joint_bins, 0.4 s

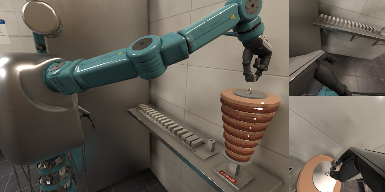R joints 125 68 -84 38 71 -81 -2, 471 -718 408, 0 0 -100, 84 -54 0, 7, tips 15 31 124, 15 61 125, 7 44 63. L joints -23 15 -20 144 24 -78 53, 227 50 55, -29 -70 -65, -90 -3 44, 96, tips 15 12 123, 21 -106 124, 4 -106 125. Torso joints 315. Base. Camera -135 -791 509, 70 65 -31, 68 -73 -2

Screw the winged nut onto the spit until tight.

121 138 129 144 130 131 135 0 128 128 128 128 128 128 128 128 128 128 128 128 128 128 128 128 255 128 128 128 128 128 128 128 128 128 128 128 128 128
